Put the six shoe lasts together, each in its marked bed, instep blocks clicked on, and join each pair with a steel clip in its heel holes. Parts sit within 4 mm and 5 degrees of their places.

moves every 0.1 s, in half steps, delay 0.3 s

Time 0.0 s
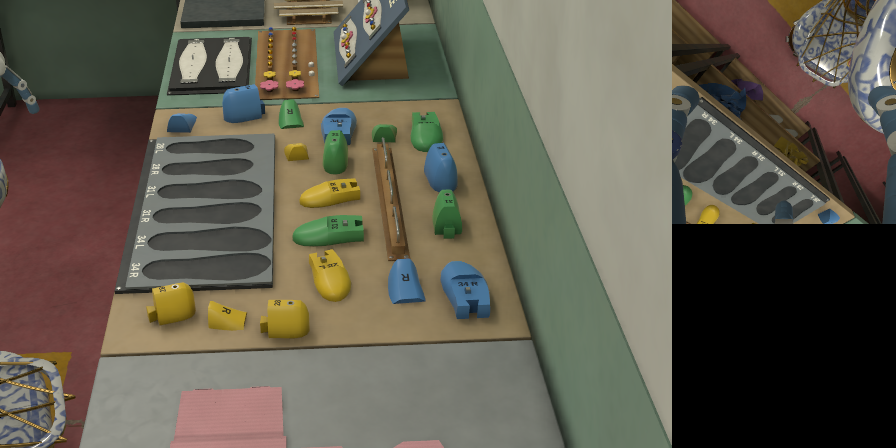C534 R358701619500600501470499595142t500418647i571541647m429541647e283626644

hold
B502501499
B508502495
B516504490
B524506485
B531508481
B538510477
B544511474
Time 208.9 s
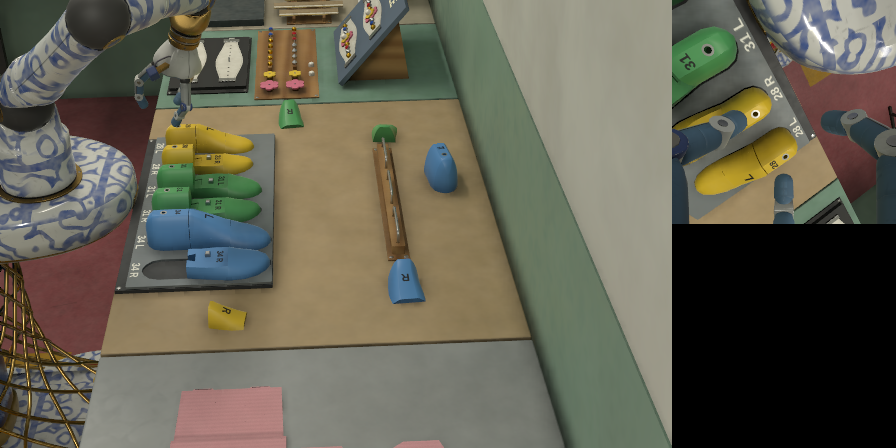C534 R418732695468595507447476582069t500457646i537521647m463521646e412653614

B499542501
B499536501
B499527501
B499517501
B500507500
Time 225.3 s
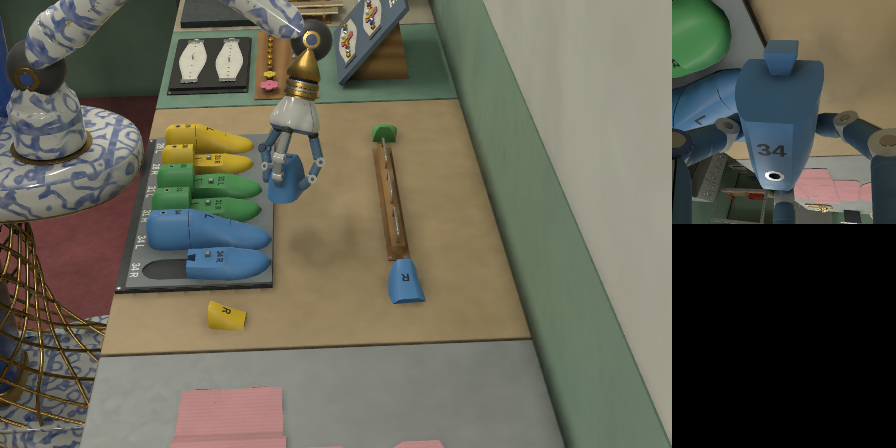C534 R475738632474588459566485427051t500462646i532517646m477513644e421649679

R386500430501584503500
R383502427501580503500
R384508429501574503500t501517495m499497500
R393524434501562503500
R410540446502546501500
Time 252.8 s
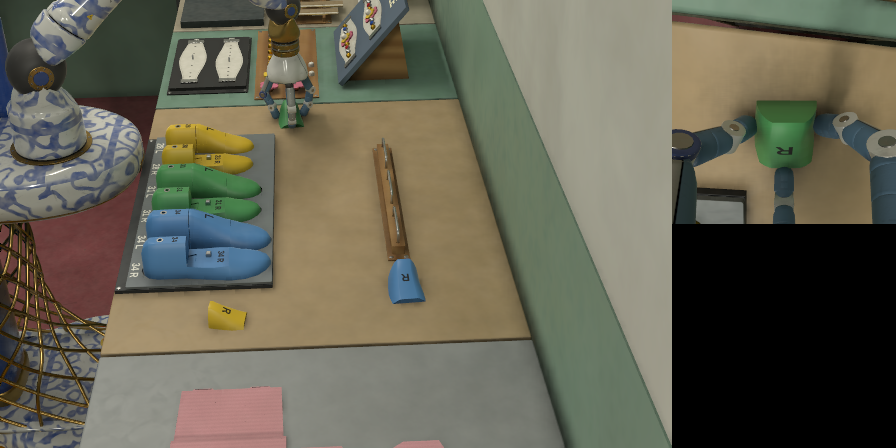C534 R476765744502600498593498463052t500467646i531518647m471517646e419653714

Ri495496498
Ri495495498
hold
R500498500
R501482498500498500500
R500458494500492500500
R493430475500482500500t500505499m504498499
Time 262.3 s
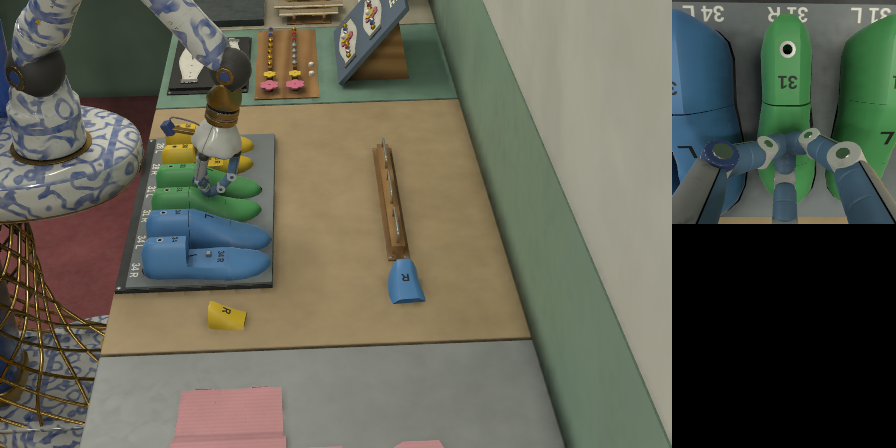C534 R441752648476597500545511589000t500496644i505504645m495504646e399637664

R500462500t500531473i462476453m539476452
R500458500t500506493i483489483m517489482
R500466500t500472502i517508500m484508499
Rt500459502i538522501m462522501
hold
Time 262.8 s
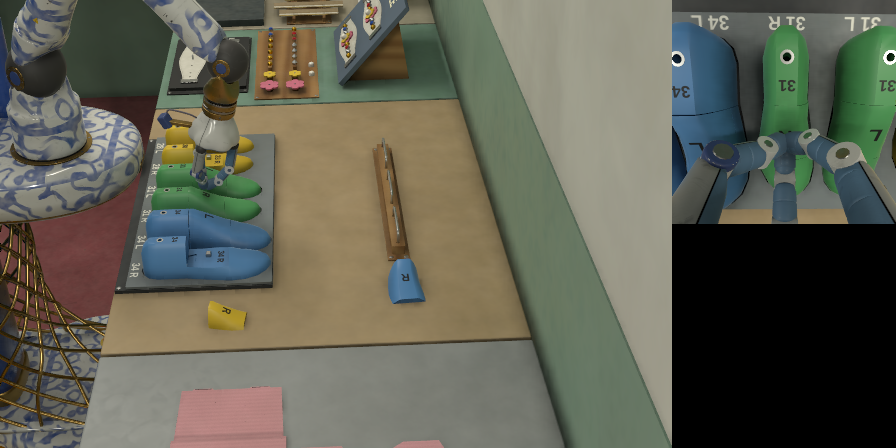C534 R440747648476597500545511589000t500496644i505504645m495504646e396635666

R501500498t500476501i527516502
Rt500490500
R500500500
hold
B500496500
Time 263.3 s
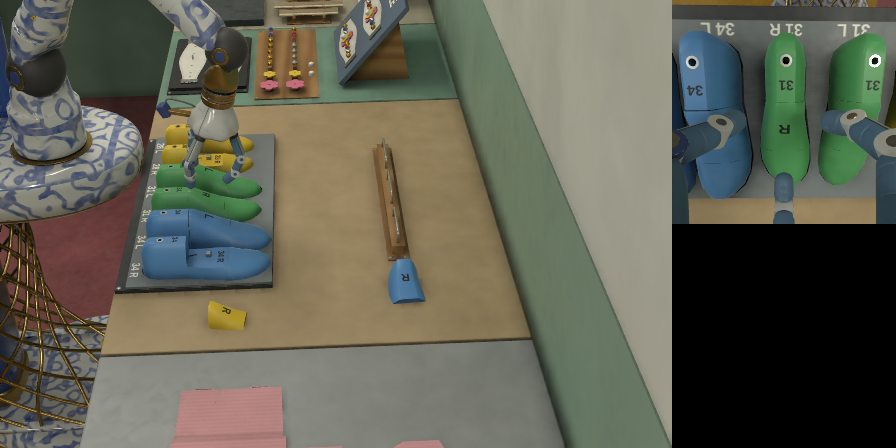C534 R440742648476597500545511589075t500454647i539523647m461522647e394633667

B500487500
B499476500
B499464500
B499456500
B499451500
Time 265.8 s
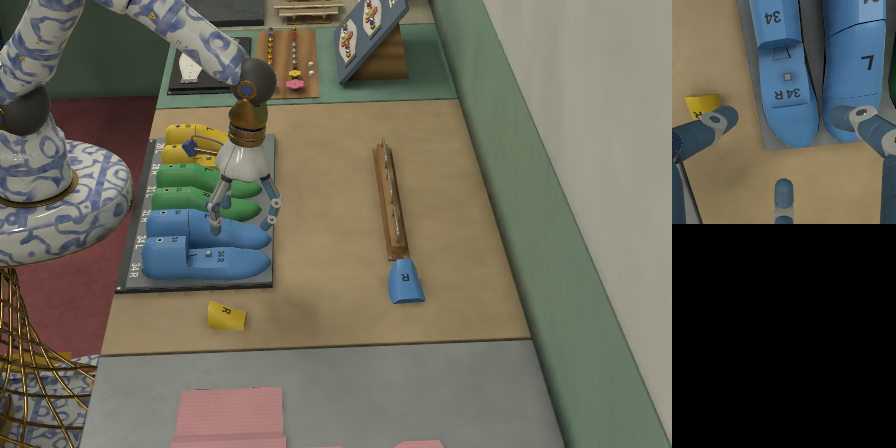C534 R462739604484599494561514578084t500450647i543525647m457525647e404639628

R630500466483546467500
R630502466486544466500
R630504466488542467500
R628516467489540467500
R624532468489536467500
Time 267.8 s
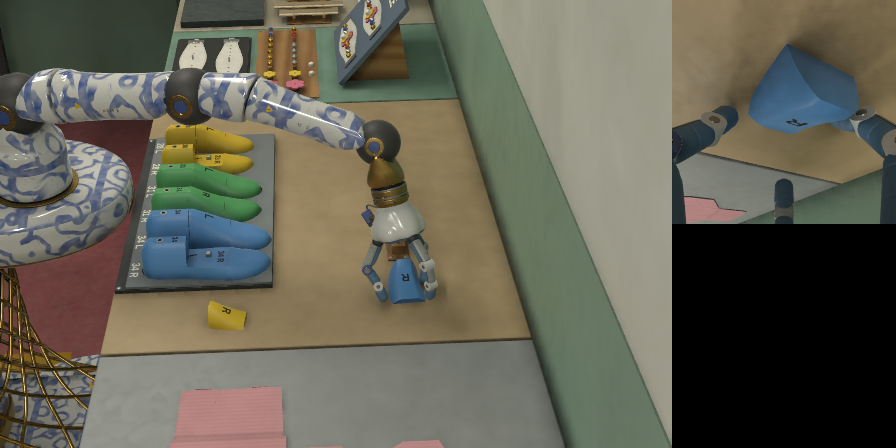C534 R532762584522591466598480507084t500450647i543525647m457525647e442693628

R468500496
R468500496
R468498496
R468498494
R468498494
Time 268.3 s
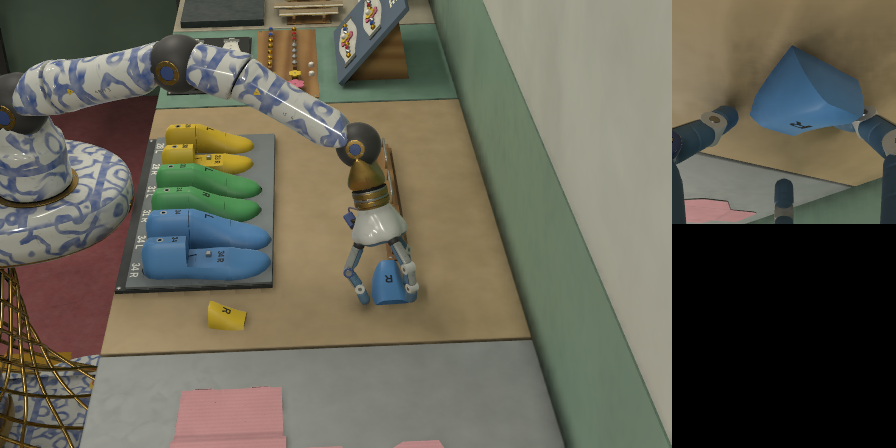C534 R524762583522591466598479507084t500450647i543525647m457525647e438679629

R468500494
R468500496
R468498496
R468498496
R470500495
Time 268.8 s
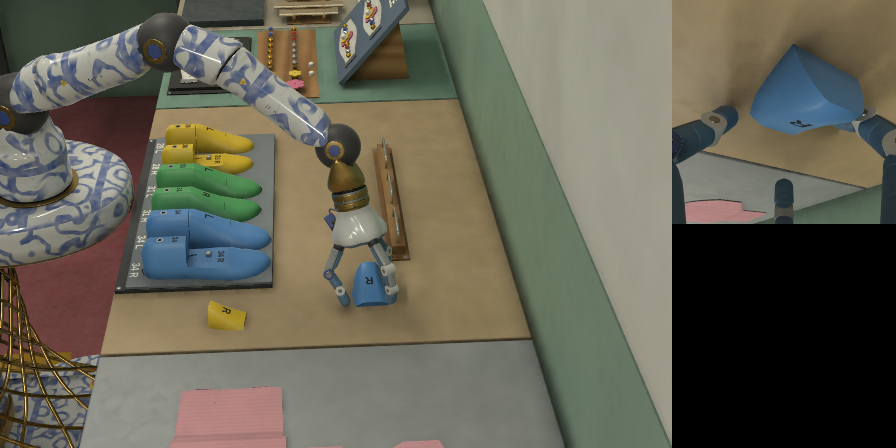C534 R516762581522591466598479507084t500450647i543525647m457525647e434670630

R474500496
R486496498
R500494500
hold
hold
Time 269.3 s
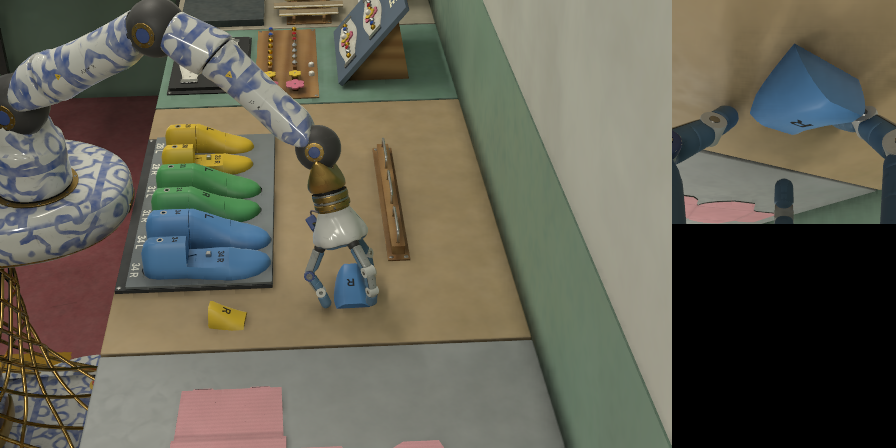C534 R508762581522591466598479507084t500450647i543525647m457525647e430664630

R502498501
hold
R500496500502500501500t500503500i498499500m502499500
R500480500508508501500t500505500i496498500m504497500
R499462502518520504500t500505500
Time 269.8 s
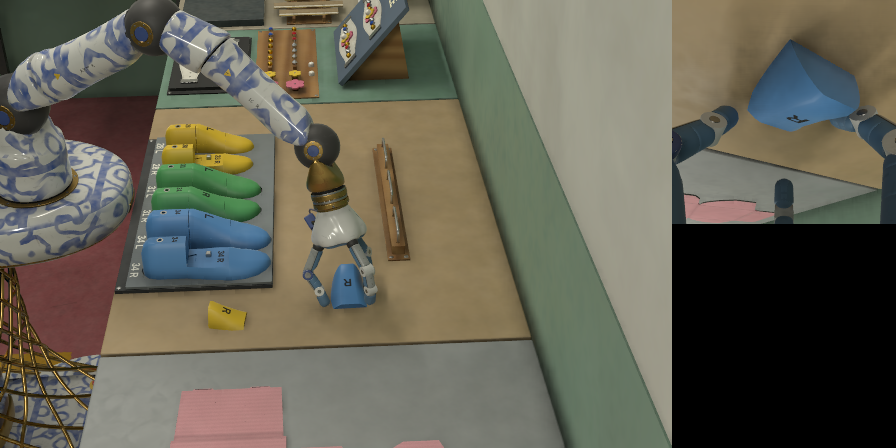C534 R508761581522591466598479507084t500450647i543525647m457525647e430664630

R497460510533540508500t500504500i496498500m504498500
R492472518546556513500t500512498i485491497m515492497
R492492527547558517500t500502500i498499500m502499500
R491506529537548516500t500499500
R494508519522528511500
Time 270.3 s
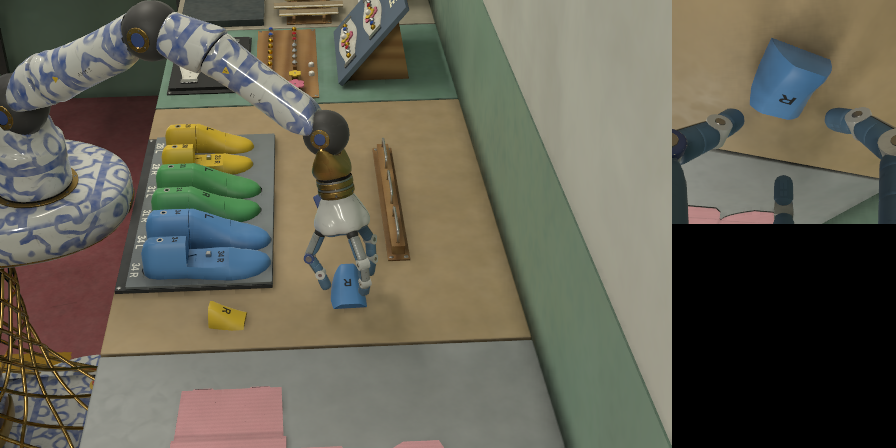C534 R507754582513597478597483484073t500456647i539523647m462522647e430664626

hold
hold
Rm499501500
R500504500
R500522500
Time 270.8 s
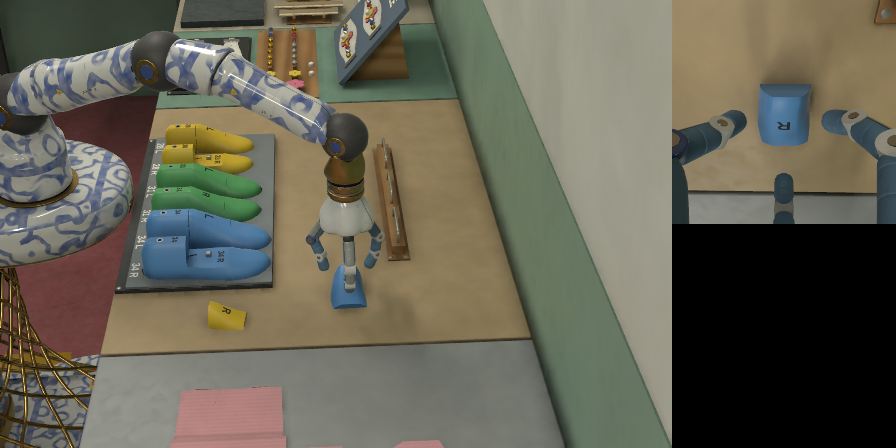C534 R506755588501600499590499456070t500457646i538522647m463521647e433675620

R499540502498500499500
R499548502
R500542500
R498526499
R500508500
hold
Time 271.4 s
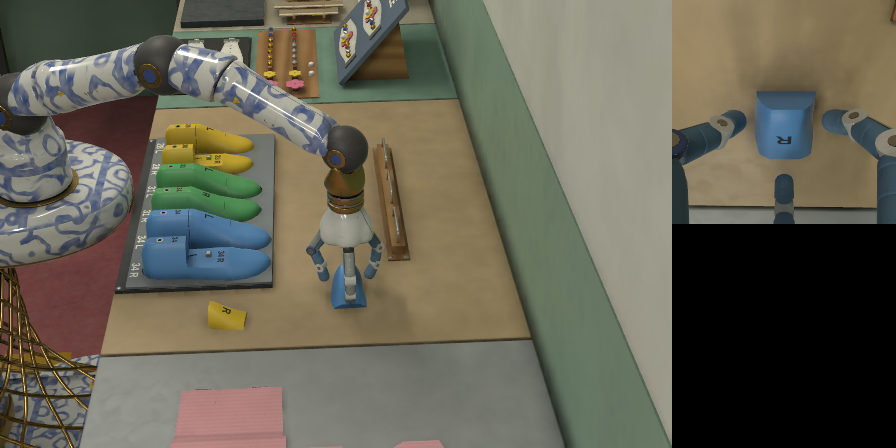C534 R506761588501600498590498456071t500457646i538522647m463522646e434677620

Rt500503500i498498500m502499500
Rt500505500i496497500m504497500
hold
Rt500505500i495498500m504497500
Rt500505500i495498500m504498500
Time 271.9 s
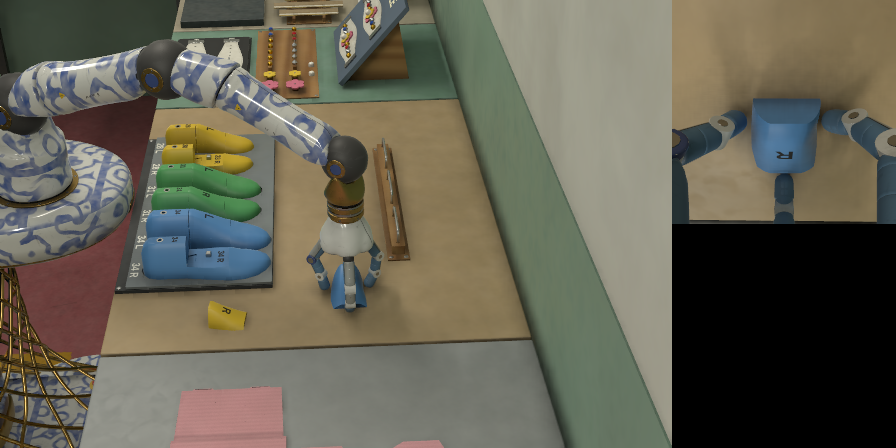C534 R506765588501600498590498456069t500458647i537521647m463521646e435678620

Rt500501500i499500500m501500500
Rt500503499i495497499m505497499
Rt500506498i491494497m510495497
Rt500509497i488492496m512493496
Rm511494497
Rt500508498
Rm509495498
hold
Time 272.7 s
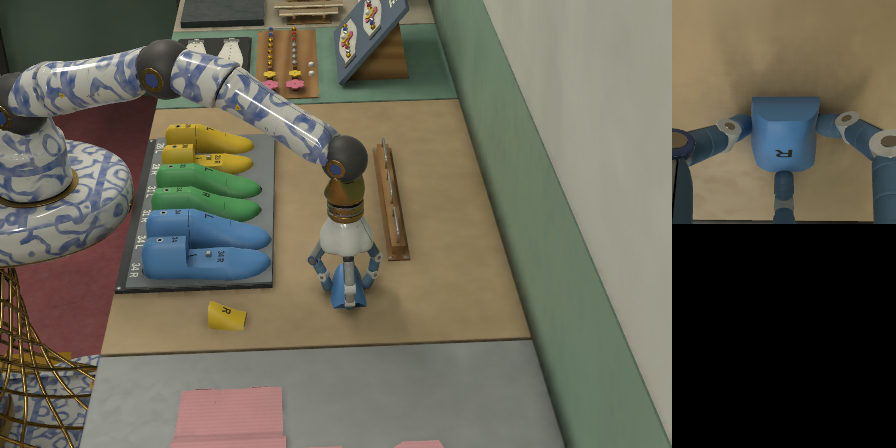C534 R506765588501600498590498456057t500464646i532519646m468518646e434678620

R500496500
R498478499500494500500
R491456501500484500500t500506499i492494498m505497499
R468434509500462500500t500505499i494494498m501499500
R442422517500440500500t500506499i493493498m502498500
R416438526500426500500
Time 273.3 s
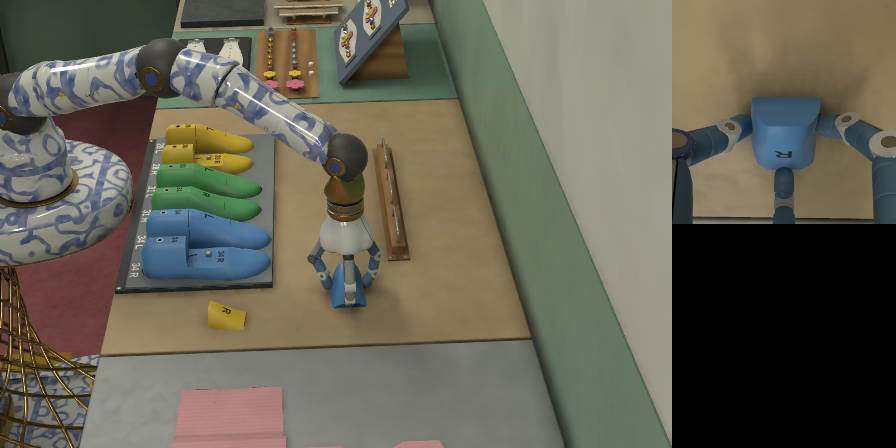C534 R506763588501600497590498457055t500464646i532519646m471517645e434677620

R400460531500416500500t500507498i493492498m503498499
R394482531499412502500t500508498i492491498m504497499
R394492531499412502500i492490497m505497498
R393498533499412502500
R389500534499412502500
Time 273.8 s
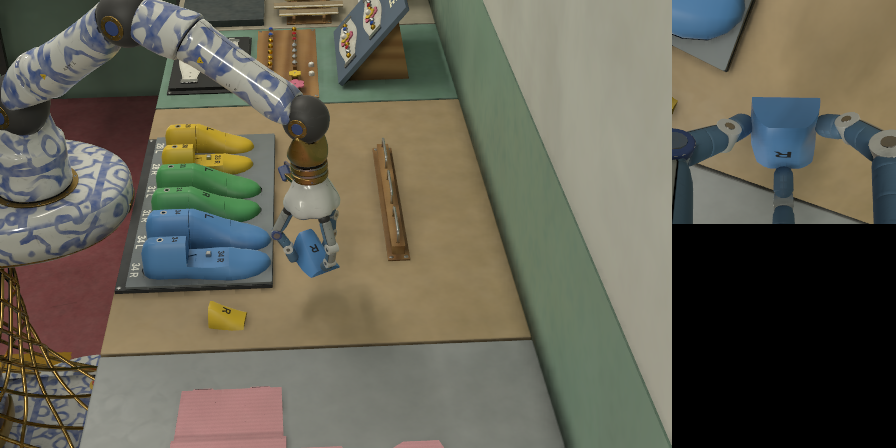C534 R490749593503600498600497509055t500463646i531519646m471516646e419653622

R389502534499420502500
R391508532501430503500
R416514526501454503500
R446518517501478503500t500509498i492490497m503497499
R475512507502492501500
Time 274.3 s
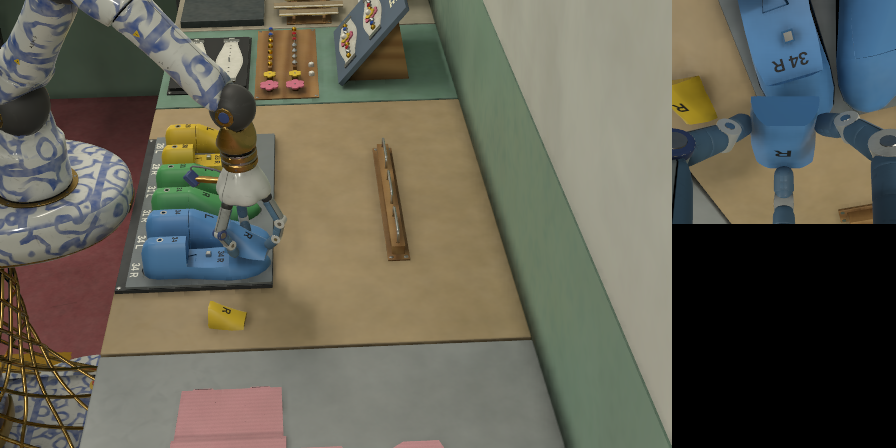C534 R461748602505600499565498576055t500463646i532518646m472516645e398637623

R491504501
hold
hold
hold
Rm502498500
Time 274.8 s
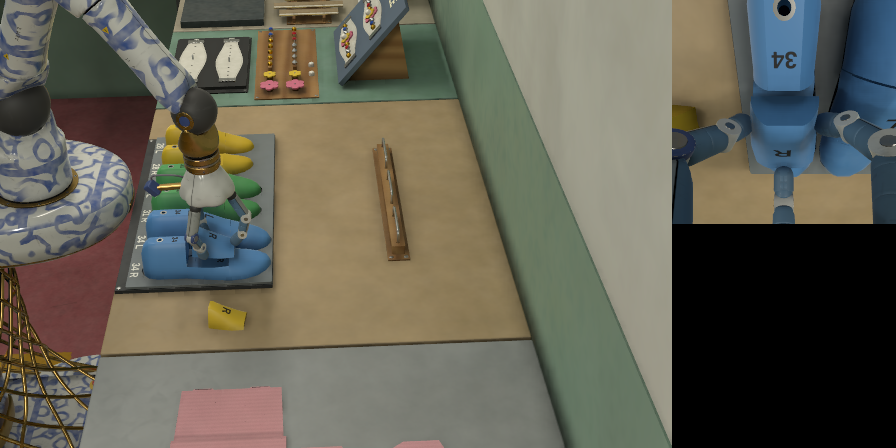C534 R448751605505600500546497589055t500463646i532518646m472516645e391633625

R498500499
R494502498499500497500
R490502499499500496500
R490502499499500496500
R490502499499500496500
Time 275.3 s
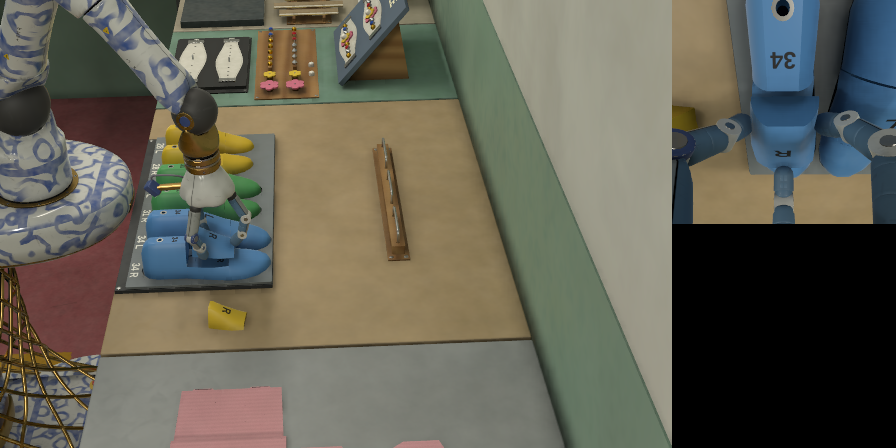C534 R448752606504600501547497588055t500463646i532518646m472516646e391633624

R492504499499500496500
R494504500
R496506499t500510497i491490496m501498499
R496510499
R496510501
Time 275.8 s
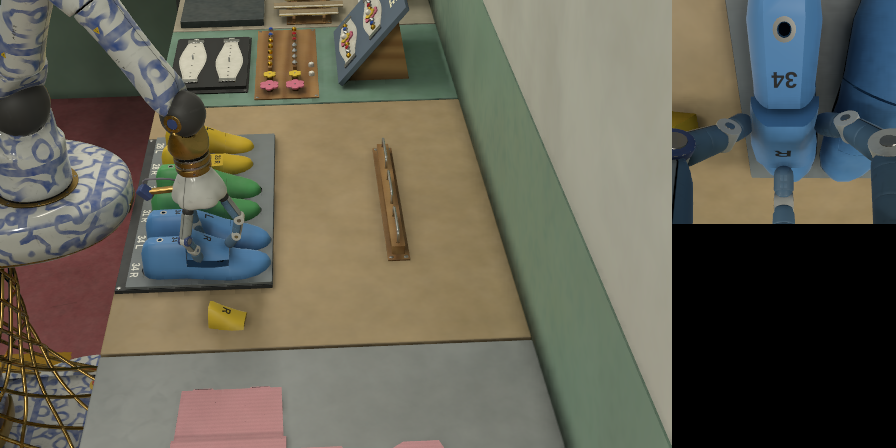C534 R446753605509600500547496588055t500463646i532518646m472516646e389632625

R497510501t501509498i491490497
R500512500
R500510500
hold
hold
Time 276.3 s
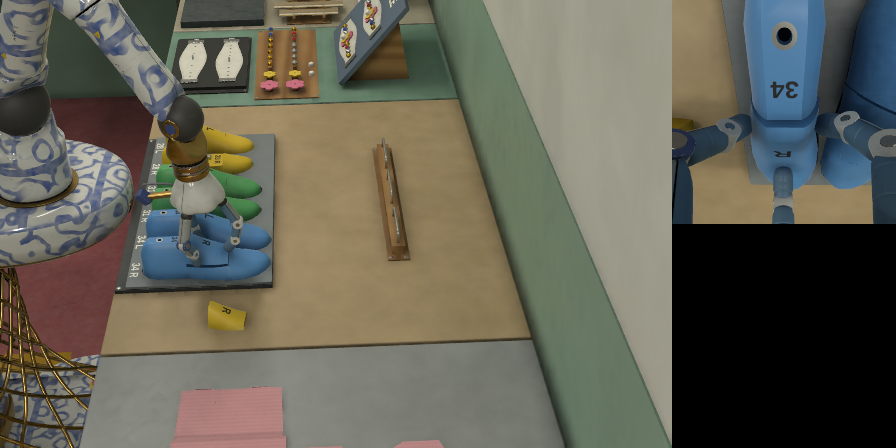C534 R445755605509600500546496588055t500463646i532518646m471516646e390632624

Rt500505499i496495499m501499500
Rt500501500i500500501m501500500
Rt500499500i501500500m499501500
Rt500498500i501500500m498501500
Rt500498500i502500499m497502500
Rt500497500i503501500m496502501
Rt500494500i506503500m491506501
Rt500495500m489507502
Rt500497500i503502500m488508502
Rm487509502
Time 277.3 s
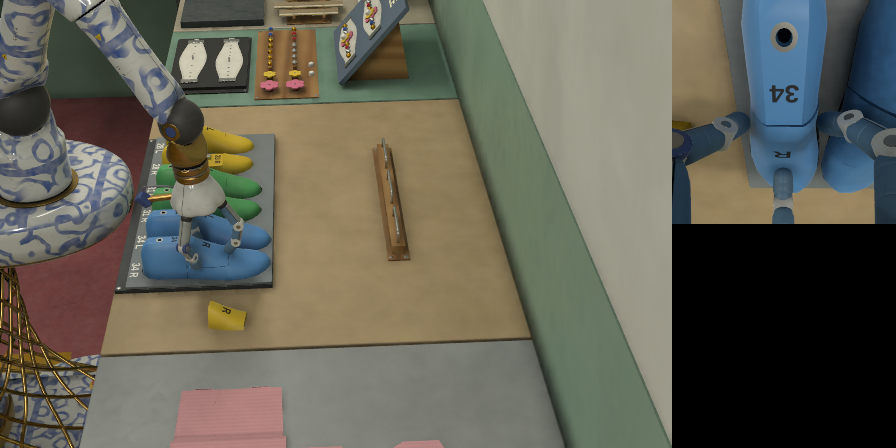C534 R445756605509600500547496588060t500459647i535519646m470516645e390633624

R502496501m496503500
R500484500m502499500
R502476501500500513500
R503474499501500530500e525512495
R504476499499500542500t500505500i496498500m503498500e543522489
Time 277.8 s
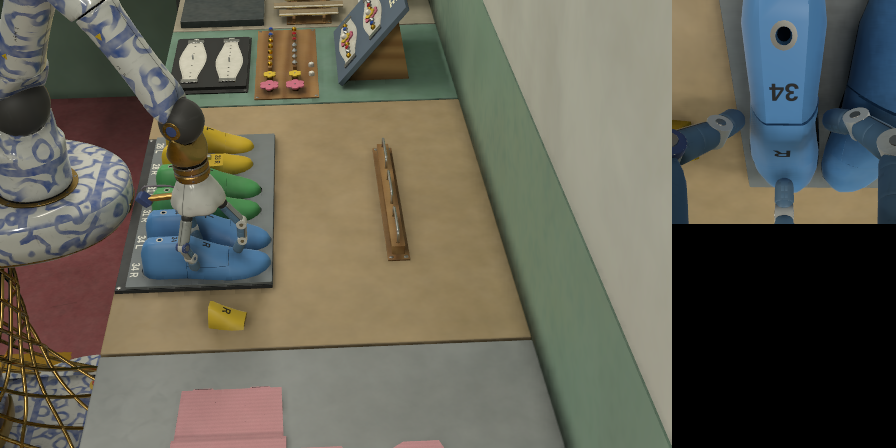C534 R445756605508600500547496588076t500456647i539522646m458525647e390633624

R503476497499500544500m504497500
R501482498499498535500t500505500i496498500m504497500
Rt500505500i496498500m505497500
Rt500505500i496498500m505497500
R499500502t500505500i496498500m505497500
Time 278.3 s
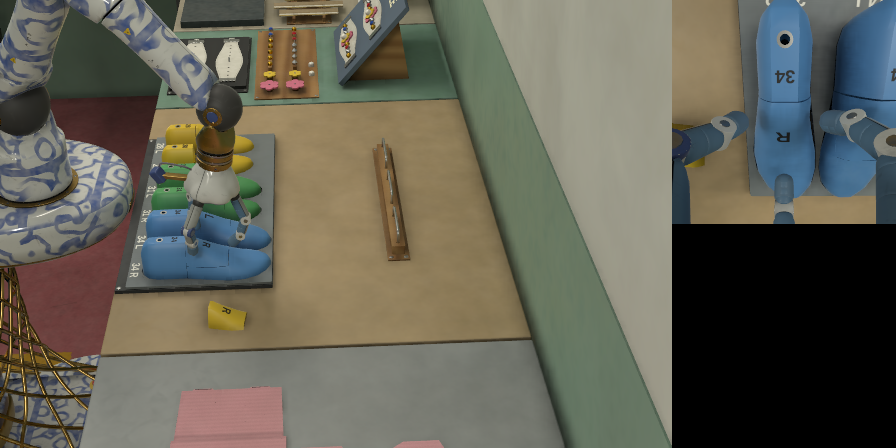C534 R445749605480598500546509588067t500460647i536520646m463521647e397636623

Rt500505500i496498500m505497500
Rt500505500i496498500m505497500
Rt500505500i496498500m505497500
Rt500505500i496498500m505497500
Rt500505500i496498500m505497500
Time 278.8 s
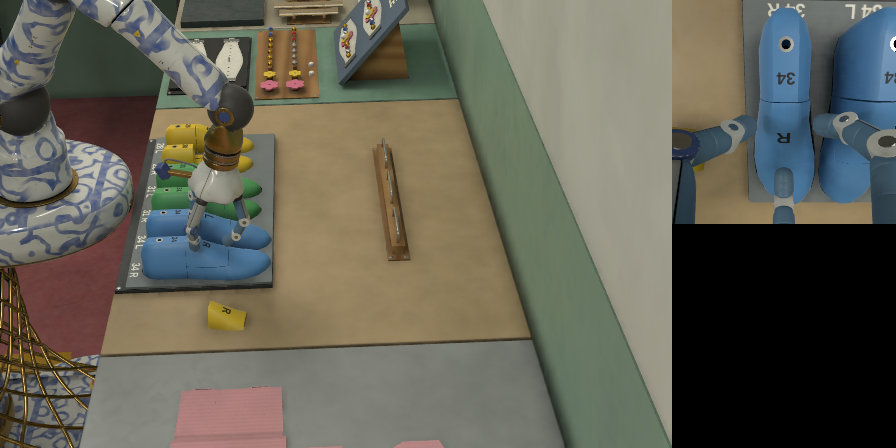C534 R445748605476597500545511589053t500467647i530517647m470517647e399638622

Rt500505500i496498500m505497500
Rt500505500i496498500m505497500
Rt500505500i496498500m505497500
Rt500505500i496497500m505497500
Rt500505500i496497500m505497500
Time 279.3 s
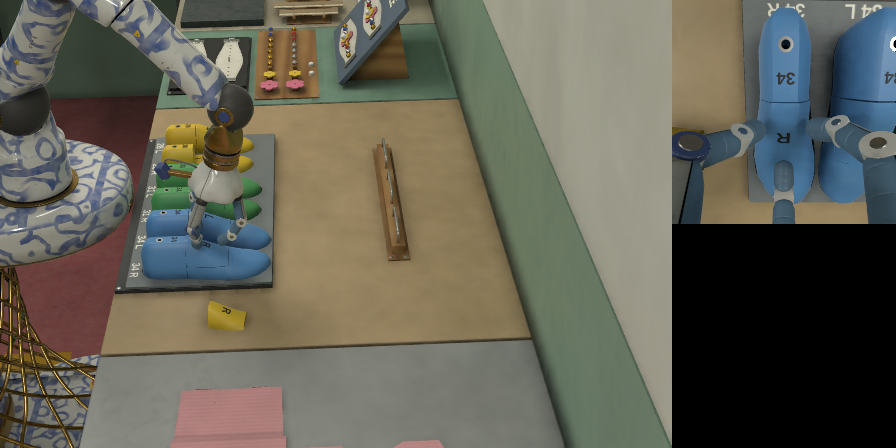C534 R445748605476597500545511589038t500475647i525515646m477513647e399638622

Rt500505500i496497500m505497500
Rt500505500i496498500m505497500
Rt500505500i496498500m505497500
Rt500505500i496498500m505497499
R500502500t500505500i496498500m506497499
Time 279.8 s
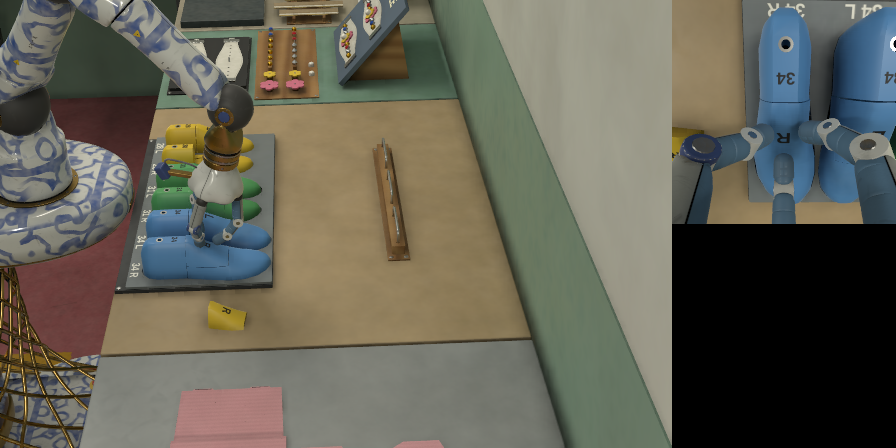C534 R445748605476597500545511589022t500483647i519511647m484509647e399638622

Rt500505500i496498500m505497500
Rt500505500i496498500m504498500
Rt500505500i496497500m504498500
R500500500t500505500i496497500m505497500
R500502500i495497500
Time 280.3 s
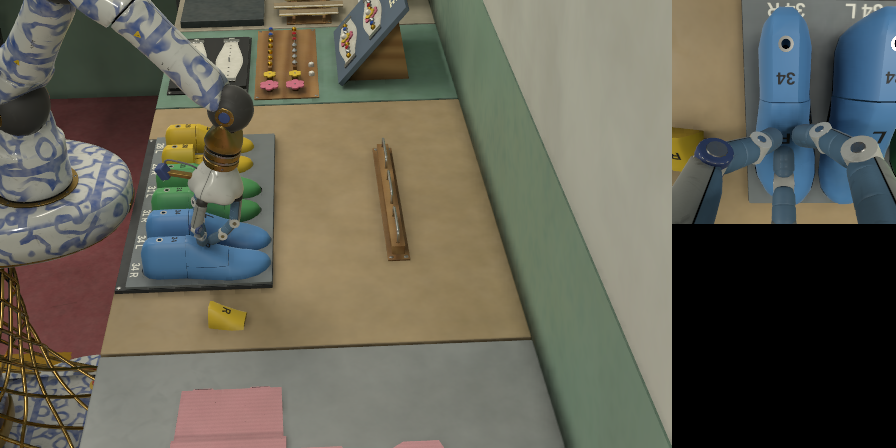C534 R445749605476597500545511589008t500490647i514508647m491505647e400638622

Ri495498500
Ri495497500
R500508500i496498499m503497498
R500520500t500506497i495497497m507495496
R497530501t500511494i488493492m514491491
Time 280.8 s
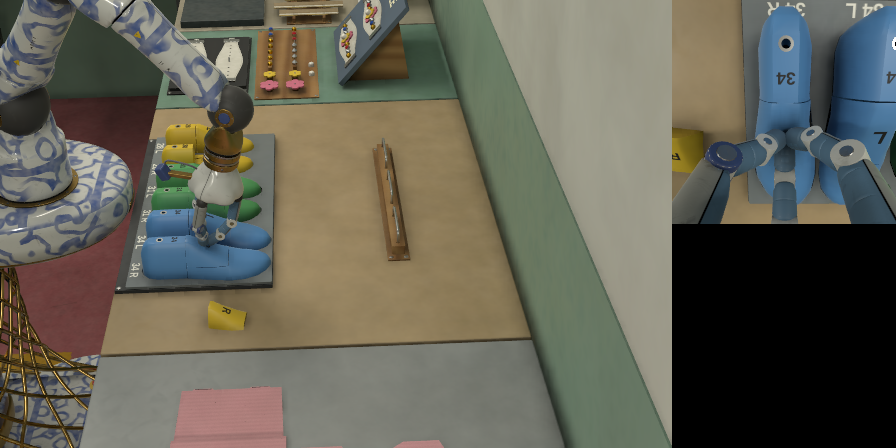C534 R445749605476597500545511589000t500493648i509505647m494504649e400638622

R497536501t500528480i468481470m535479467
R496538501t500539464i457475445m545473439
Rt500540461i457474441m545472434
Rt500539463i457474443m544472436
hold
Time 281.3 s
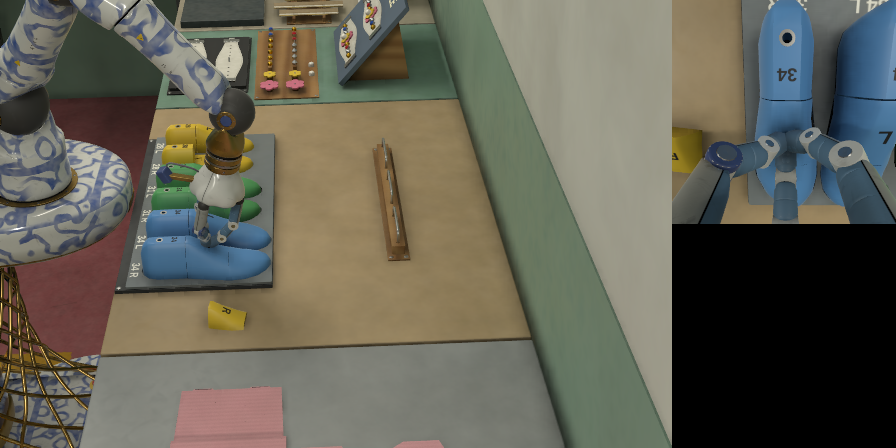C534 R446750605476597499545512589000t500496645i506504645m495505648e401639622

hold
R493524502
R493514502
R493504502
R493494502t500537465i458475445m543472439
R498480493500502500500t500524479i468480466m533478461
R504468480499502497500t500495497i496496493m506493489
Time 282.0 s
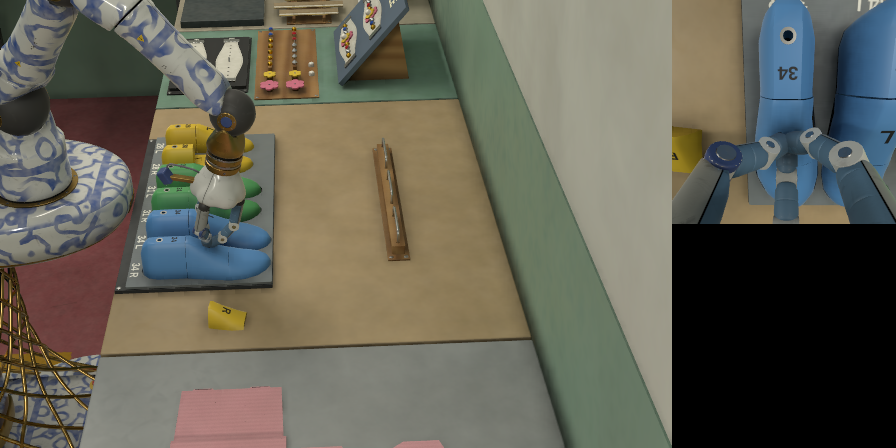C534 R446751605476597499545511589000t500497644i505504645m496505647e401639622

R512470462500504494500t500468502i524513502m475511500
R517482447499504489500t500468503i526516503m472515501
R520492437500506487500t500474503i524515504
R520496437500506485500
R518500436499506485500
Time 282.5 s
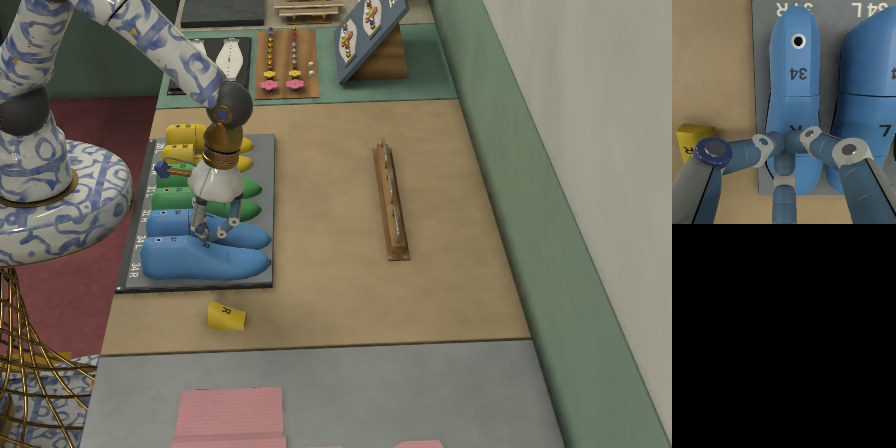C534 R446745601478598500546511588003t500488644i509504643m493504643e398637622

R518504436499506485500m498501500
R519512439499508485500
R519522441499508485500
R516534450500506487500
R513544458500504487500
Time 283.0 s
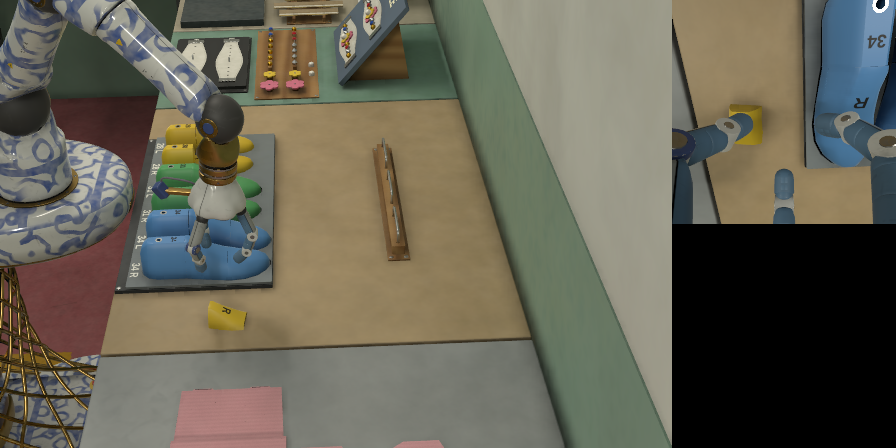C534 R451745585490599501552505585059t500463647i532519647m468519647e397639615

R508550473499504489500
R502544488
R499526497
R500510500
hold
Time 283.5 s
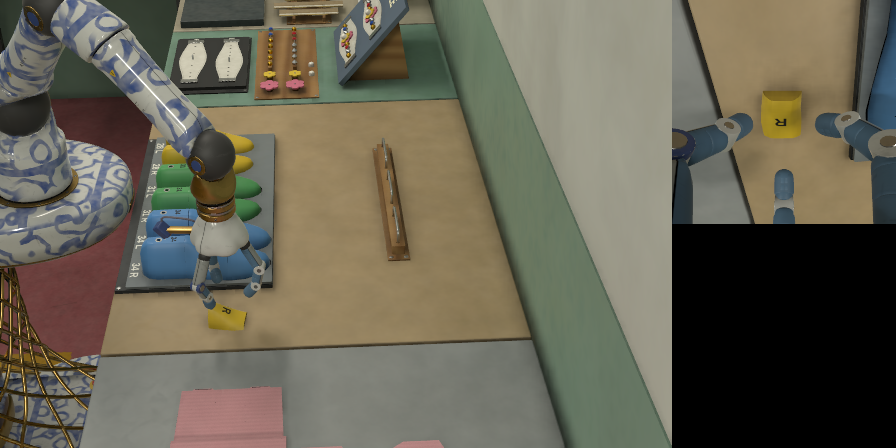C534 R456754573501600501556499583059t500463647i532519647m468519647e399645607

hold
R502514501
R502530501
R502538501501498498500
R499534502
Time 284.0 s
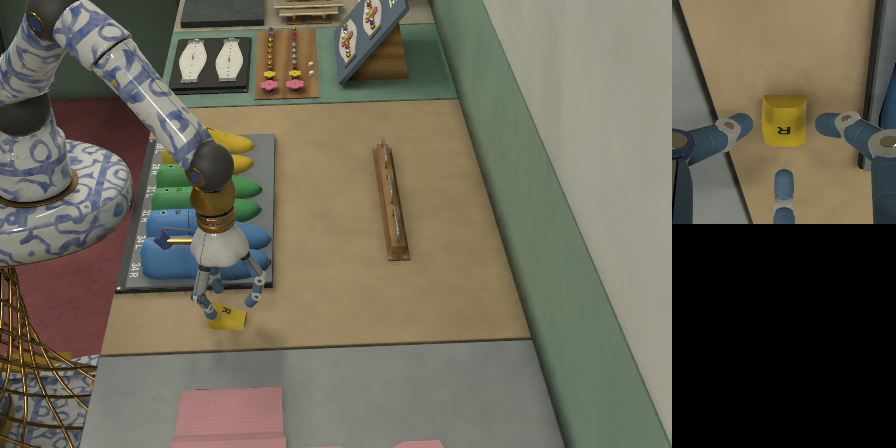C534 R456757572502600500557499582059t500463647i532519647m468519647e400647606

R499520502
hold
hold
Rt500503500i497498500m503498500
Rt500505500i495497500m505497500
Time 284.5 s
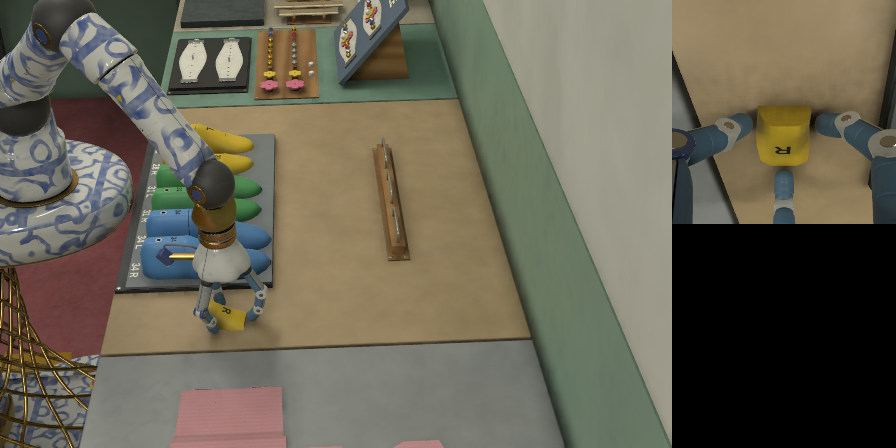C534 R456765573503600501556498583059t500463647i532519647m468519647e402650604

Rt500505500
Rt500505500i495497500m505497500
Rt500505500i495497500m505497500
Rt500501500i498499500m505497500
Rt500503499i496498499m504498499
Rt500506498i492495497m507496497
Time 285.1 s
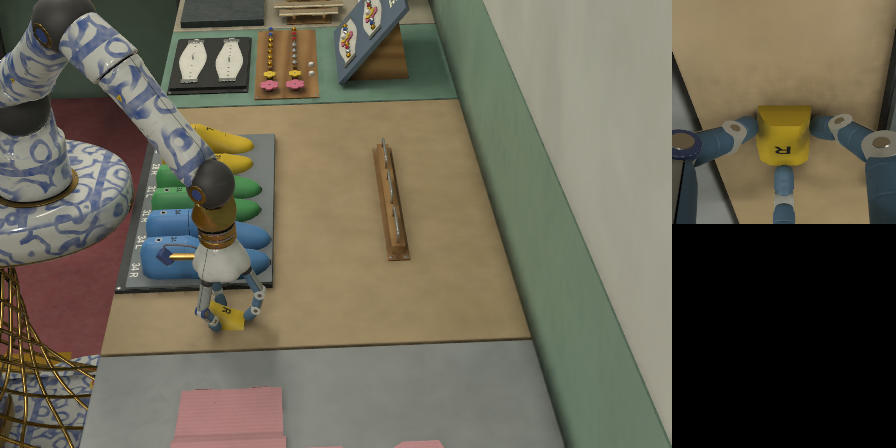C534 R456765573503600501556498583047t500469647i527516647m473516647e402650604

hold
Rt500507498i491494497
hold
Ri492494497
hold
R500498500
R500480500
R499458502
R498428514
R496410532t500508497i491492496m507496498
R492412565500498500500t500509497i490491495m508495497
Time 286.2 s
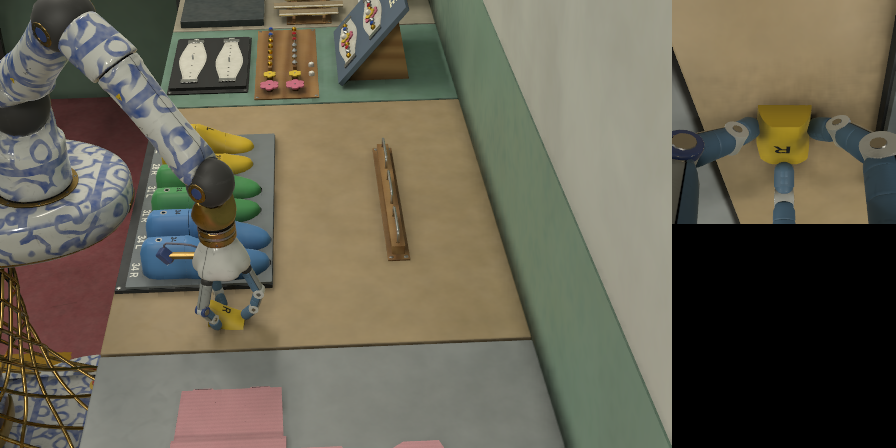C534 R456763573503600501556498583043t500470647i526515647m476514646e401649604

R489430595500496500500t500510497i489491495m509495497
R485458615499496502500
R483480627501496503500
R482494629502496501500
R480500630502496501500
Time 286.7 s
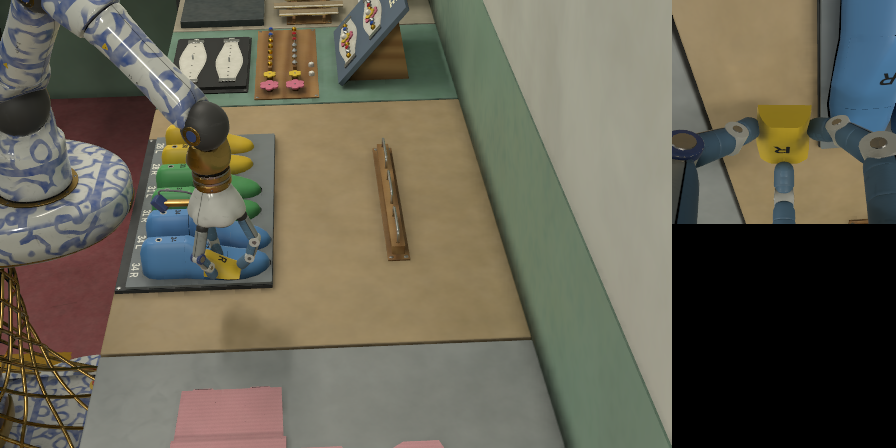C534 R455744585504600500555498583042t500470646i525515646m476514646e393637616

R482500631502496501500
R482500631502496501500
R482500631502496501500
R480500630502496501500i490490496
R482500629502496501500
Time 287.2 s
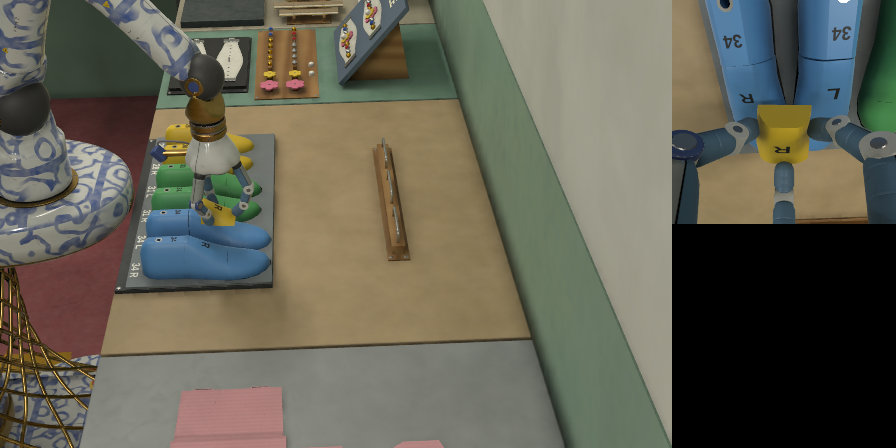C534 R450742618503600500552499585042t500470646i525515646m476514646e387629633

R482500629502496501500
R482500629502496501500
R482502631502496501500
R482506631i489490495m507494497
R481512626502498501500
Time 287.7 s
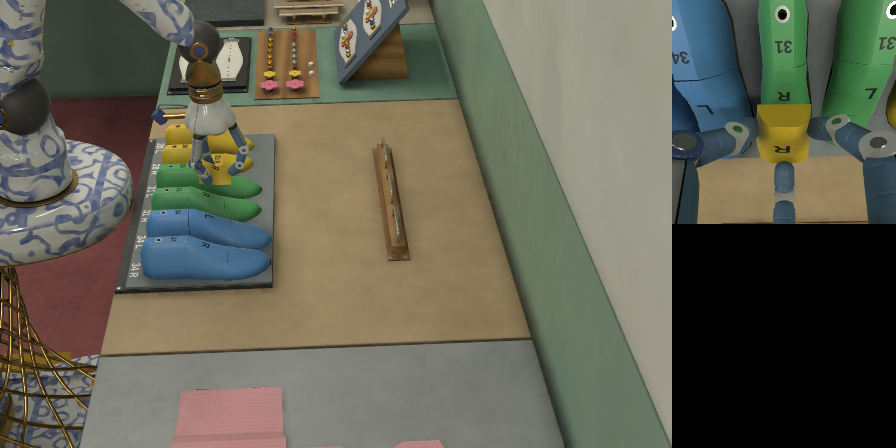C534 R446742651503600499549499587042t500470646i526514647m477514646e383626644

R483528614502498501500e547516517
R486544598
R491548562504498501500
R495542530
R498524508
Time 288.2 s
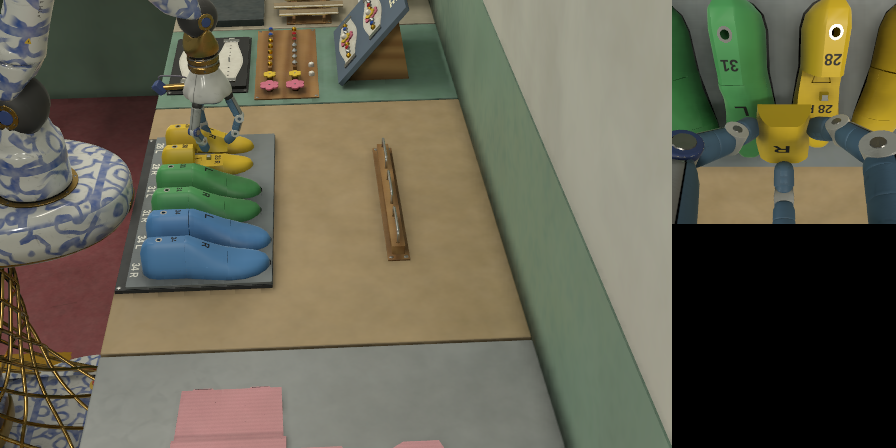C534 R441745683503600499547500588042t500470646i526514646m476514646e389628651

R499510502
hold
hold
Rm506495498
hold
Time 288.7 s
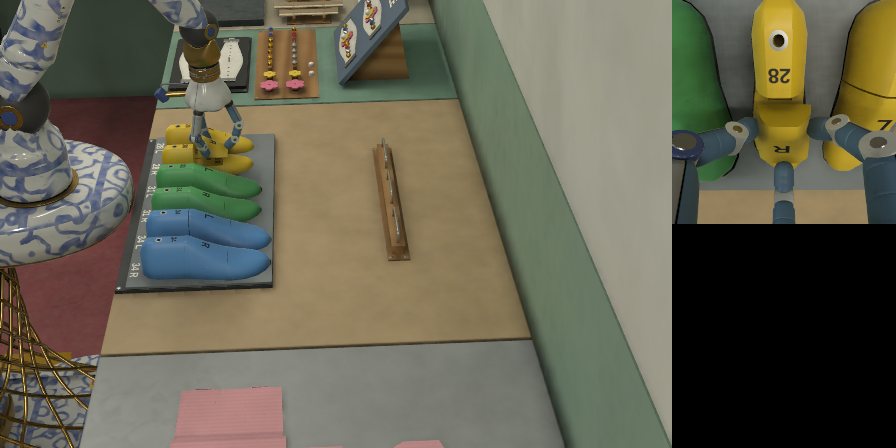C534 R440753692503600500547499589042t500470646i526514646m476514646e398632654

R503498499
hold
hold
hold
R496500499499500497500
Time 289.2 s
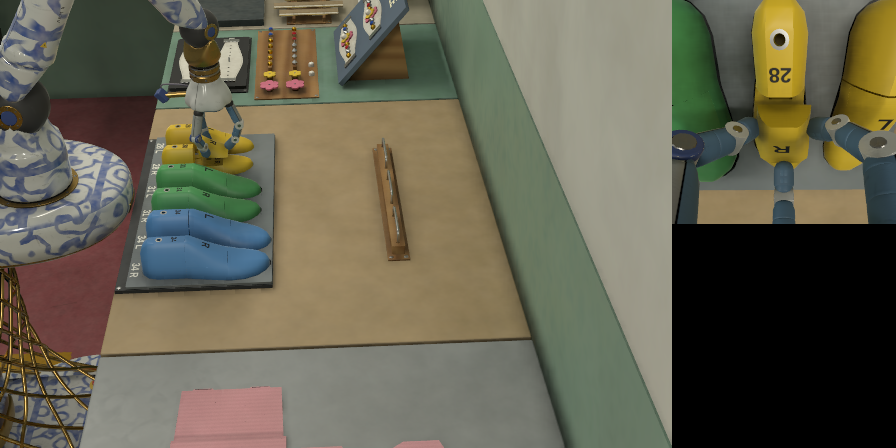C534 R440753691503600500547498589042t500470646i526514646m476514646e398632654

R490502497497500495500
R489502496498500493500
R490502499
R492502498499500496500
R494504498
R494506500
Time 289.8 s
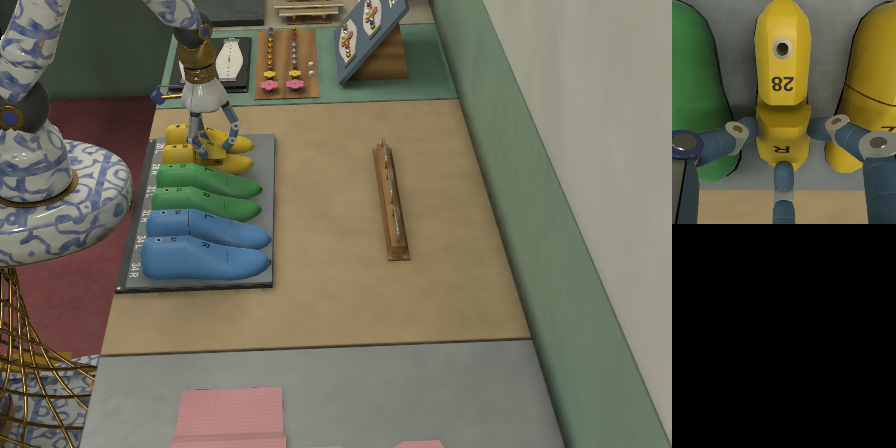C534 R439753691507600499546498589042t500470646i526514646m476514646e396631655

R494508500
R496510499
R498510499i489489495m505495498
R500512500
R500512500
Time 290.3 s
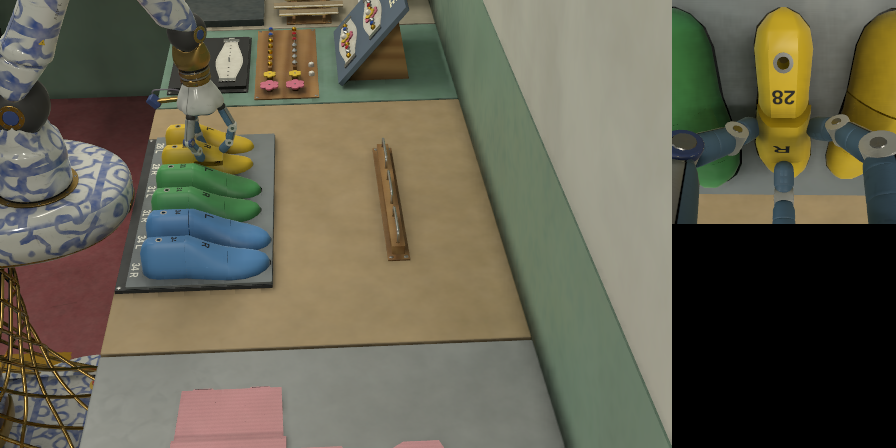C534 R437755691508600499546497589042t500470646i526514646m476514646e395631655

R500508500
Ri490490496m505496498
hold
hold
Rt500505498i495495498m502498499
Rt500499500i500499500m500499500
